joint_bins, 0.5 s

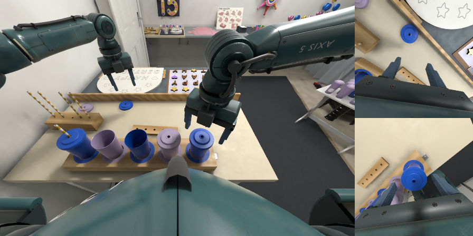R joints 118 31 -102 127 -69 79 -59, 309 -77 1014, 0 0 -100, -50 -87 0, 94. L joints 102 36 -98 72 100 -92 65, 563 232 1006, 0 -2 -100, 49 -87 2, 66. Torso joints 370. Base. Head 0 48. Camera 108 0 1296, 67 0 -74, 0 -100 0

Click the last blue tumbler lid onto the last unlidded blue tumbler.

130 170 127 91 130 161 57 219 101 121 116 79 122 155 42 218 128 128 128 128 128 128
